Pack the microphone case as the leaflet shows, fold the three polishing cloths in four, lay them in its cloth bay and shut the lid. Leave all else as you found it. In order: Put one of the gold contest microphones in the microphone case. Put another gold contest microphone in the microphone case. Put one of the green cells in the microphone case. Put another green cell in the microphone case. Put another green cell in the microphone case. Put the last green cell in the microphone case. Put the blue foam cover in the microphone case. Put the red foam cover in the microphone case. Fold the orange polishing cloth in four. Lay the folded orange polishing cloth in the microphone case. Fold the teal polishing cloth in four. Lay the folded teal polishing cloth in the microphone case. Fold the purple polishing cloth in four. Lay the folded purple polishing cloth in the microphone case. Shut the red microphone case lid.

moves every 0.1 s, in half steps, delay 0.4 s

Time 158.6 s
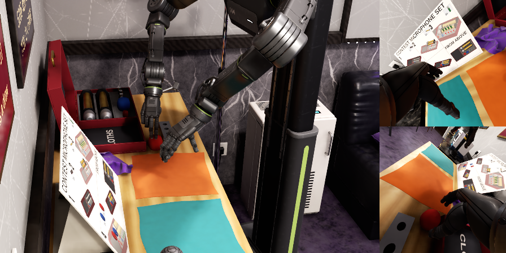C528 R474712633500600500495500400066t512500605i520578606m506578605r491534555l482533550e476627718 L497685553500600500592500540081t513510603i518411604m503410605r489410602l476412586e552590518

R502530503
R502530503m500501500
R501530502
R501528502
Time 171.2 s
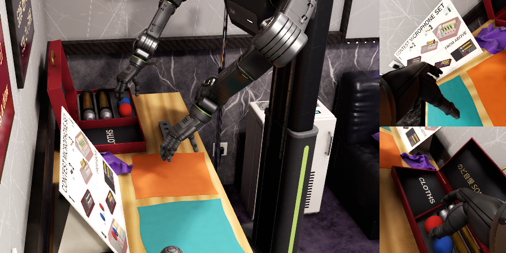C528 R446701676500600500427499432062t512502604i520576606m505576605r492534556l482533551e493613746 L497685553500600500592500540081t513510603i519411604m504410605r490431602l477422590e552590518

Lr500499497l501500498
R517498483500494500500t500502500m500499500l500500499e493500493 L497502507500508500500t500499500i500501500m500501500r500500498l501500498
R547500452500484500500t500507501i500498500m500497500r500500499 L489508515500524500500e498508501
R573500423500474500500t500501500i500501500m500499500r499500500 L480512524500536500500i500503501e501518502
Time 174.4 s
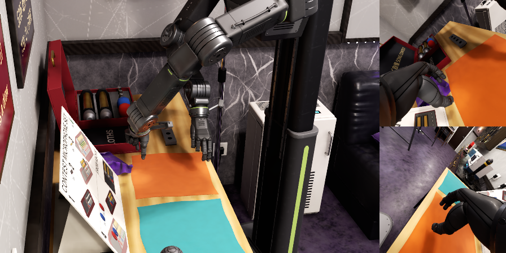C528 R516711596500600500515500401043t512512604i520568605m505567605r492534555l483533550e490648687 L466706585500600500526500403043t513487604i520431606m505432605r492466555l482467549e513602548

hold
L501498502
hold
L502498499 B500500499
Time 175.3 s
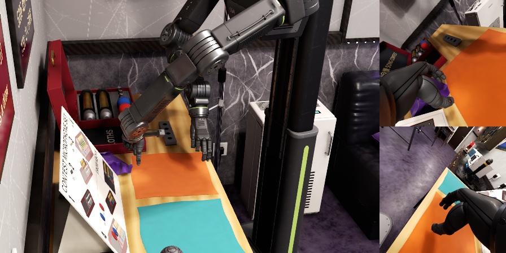C528 R516711596500600500515500401044t512511604i520567605m505567605r492534555l483533550e490647687 L463712588500600500515500401044t513489604i520432606m505432605r492466555l482467550e513613556

R508498487500492500500 L512498472500490500500 B497503482
R507500485500490500500 L512498469500490500500 B496503480
R508500484500490500500 L512498465500490500500 B495503478
R510498486500490500500 L512498465498488501500 B495504478
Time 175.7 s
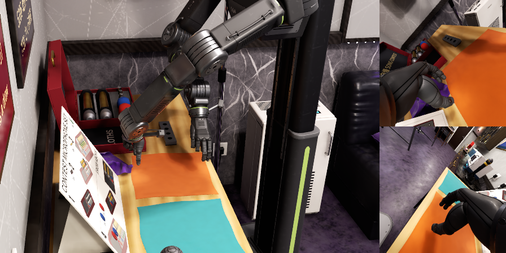C528 R516711596501600500515500401044t512511604i520567605m505567605r492534555l483533550e491647687 L463712588500600500514500401044t513489604i520432606m505432605r492466555l482467550e512613556

R510498486498490501500 L513498466500488500500 B496504478
R508498484500488500500 L513498466500488500500 B496503478
R507500485500488500500 L511500467500490500500 B496503479
R506498488500490500500 L511500470500492500500 B496503481
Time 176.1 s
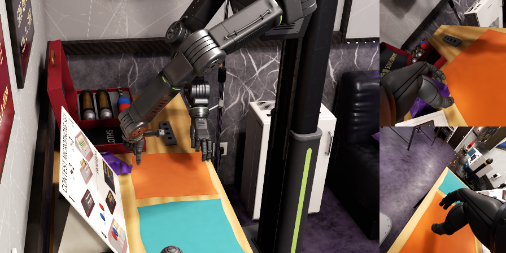C528 R516711596501600500514500401044t512511604i520567605m505567605r492534555l483533550e495646688 L463712588500600500514500401044t513489604i520432606m505432605r492466555l482467550e511612554

R507498490500492500500 L510498473500492500500 B497503484
R506498491500494500500 L510498476500492500500 B497503486
R505500494500494500500 L509498481 B498502489
R504498495 L505498487500496500500 B498501492
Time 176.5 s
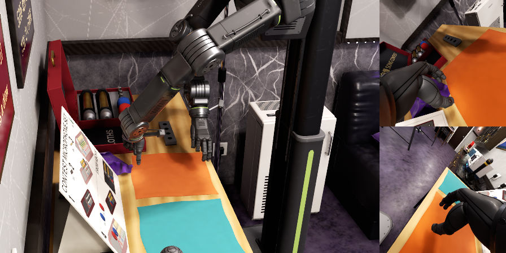C528 R516711596500600500515500401044t512511604i520567605m505567605r492534555l483533550e498645688 L463712588500600500515500401044t513489604i520432606m505432605r492466555l482467550e509611553

R503498498 L503498493 B499501496
hold
hold
R501500502
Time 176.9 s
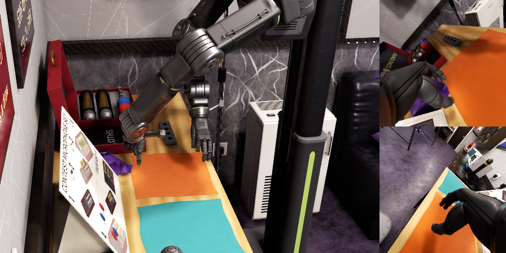C528 R516711595500600500515500401044t512511604i520567605m505567605r492534555l483533550e501644688 L464712588500600500515500401044t513489604i520432606m505432605r492466555l482467550e509610551

hold
hold
R501498502
R501496502e496504501 L501496502e499502498
Re494510502 Le498502494
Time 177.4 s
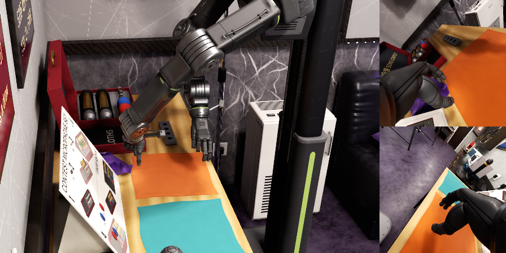C528 R516711595500600500515500401044t512511604i520567605m505567605r492534555l483533550e501644688 L464712587500600500515500401044t513489604i520432606m505432605r492466555l482467550e509610551

Re491518504 Le497502490
Re489524505 Le496502488
Re486530505 Le495502486
Re485532506 Le497502485
Re483534504 Le497504485
Re483534504 Le498506487
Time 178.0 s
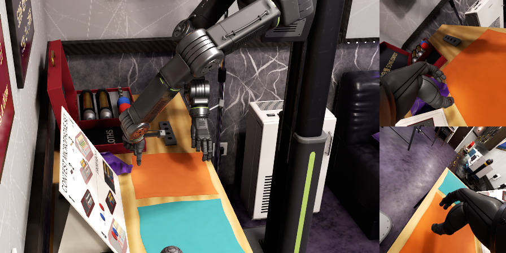C528 R516711595500600500515500401044t512511604i520567605m505567605r492534555l483533550e501645688 L464712587500600500515500401044t513489604i520432606m505432605r492466555l482467550e509610550

Re485534503 Le499506488
Re484530502 Le500506490
Re486526500 Le500508493
R501500502e490520500 L503500500e499506496
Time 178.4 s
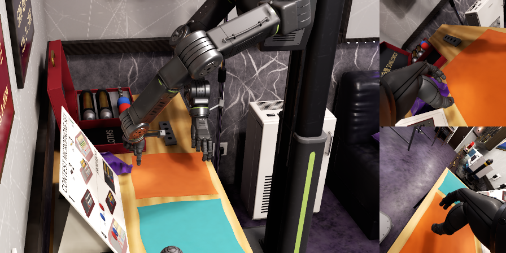C528 R516711595500600500515500401044t512511604i520567605m505567605r492534555l483533550e498651689 L464711587500600500515500401044t513489604i520432606m505432605r492466555l482467550e508610547

Re494514499 Le499506498
hold
hold
hold
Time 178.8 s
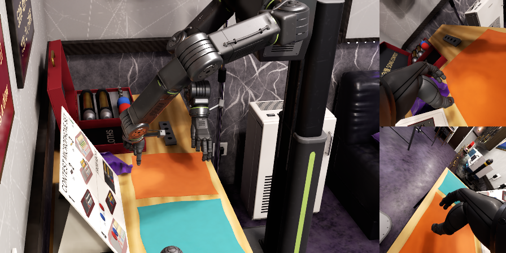C528 R516711595500600500515500401044t512511604i520567605m505567605r492534555l483533550e496657690 L464711587500600500515500401044t513489604i520432606m505432605r492466555l482467550e508611544

R501520502 L501518504
R500540503 L499538506e501546509
R498552504 L499552508e505562511
R496554505 L497554507e507564513
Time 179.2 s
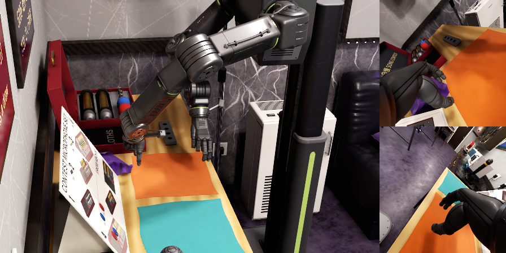C528 R516711595500600500515500401044t512511604i520567605m505567605r492534555l483533550e495658690 L464712587500600500515500401044t513489604i520432606m505432605r492466555l482467550e508611544

R498548504 L499546506498500501500e507554513
R501540504 L502536503e505542511
R501528504 L502524503e506530508
R501520502 L501518502e505526507
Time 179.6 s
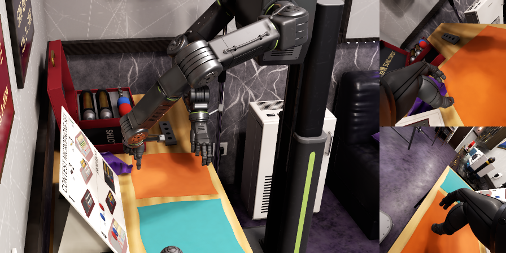C528 R516716595501600500515500401044t512511604i520567605m505567605r492534555l483533550e497660690 L464717588500600501515501401044t513489604i520432606m505432605r492466555l482467550e509617545

R501516502 L501516502e505522507
R501514502 L501514502e502520506
R501510502
hold
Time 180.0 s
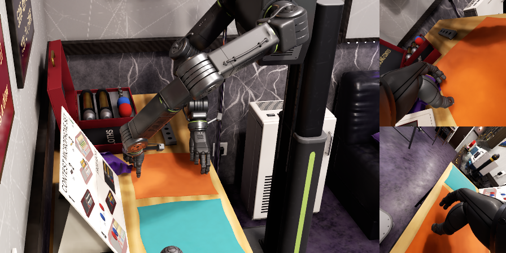C528 R515724596501600500515500401044t512511604i520567605m505567605r492534555l483533550e499662690 L463724588500600500515500401044t513489604i520432606m505432605r492466555l482467550e510625547

L503502500
hold
Ri500501500
Rt500502500i500499500m500499500 Lt500498500i500502500m500501501
